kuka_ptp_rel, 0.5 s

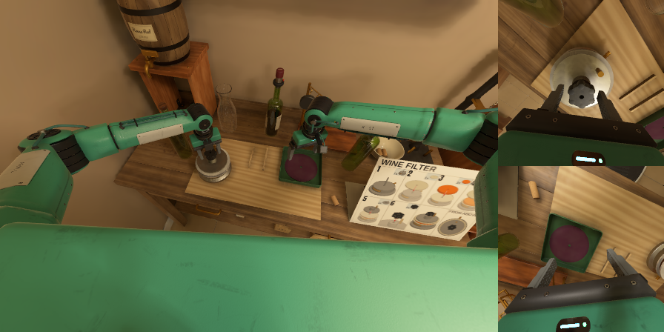R joints 78 39 -101 99 -103 74 41, 570 -182 194, 0 0 -100, -36 93 0, 100. L joints 62 37 -85 90 67 -78 81, 591 196 134, 0 0 -100, 44 -90 0, 66. Torso joints 905. Base. Head 3 58. Camera 126 4 801, 52 3 -85, 5 -100 0

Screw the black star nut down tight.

L: PTP_REL {A1 -0.76, A2 -0.08, A3 1.07, A4 -0.12, A5 -0.43, A6 -0.62, A7 7.30}
L: GRIP(26.5)
